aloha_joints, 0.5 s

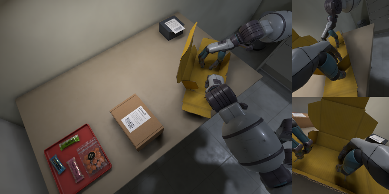R joints 52 43 -39 106 34 -56 52, 746 -168 24, 9 35 -93, 100 -3 9, 24, tips 23 37 152, 30 83 154, 6 81 152. L joints 71 32 -53 91 83 -65 -45, 713 12 43, 4 -13 -99, -9 99 -13, 46, tips 22 -24 153, 30 -91 155, 6 -90 154. Torso joints 470. Base. Camera 867 478 776, 18 -42 -89, -95 -31 -4
[1.233, 0.562, -0.931, 1.597, 1.450, -1.127, -0.789, 0.39, 0.022, -0.024, 0.153, 0.030, -0.091, 0.155, 0.006, -0.090, 0.154, 0.903, 0.755, -0.683, 1.858, 0.597, -0.974, 0.902, 0.21, 0.023, 0.037, 0.152, 0.030, 0.083, 0.154, 0.006, 0.081, 0.152, 0.470, 0.000, 0.000, 0.000]

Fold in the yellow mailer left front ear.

[1.297, 0.392, -0.963, 1.416, 1.544, -1.258, -0.801, 0.37, 0.021, -0.026, 0.153, 0.030, -0.091, 0.155, 0.006, -0.091, 0.154, 0.898, 0.749, -0.687, 1.844, 0.602, -0.963, 0.898, 0.25, 0.021, 0.033, 0.153, 0.030, 0.083, 0.154, 0.005, 0.084, 0.155, 0.469, 0.000, 0.000, 0.000]
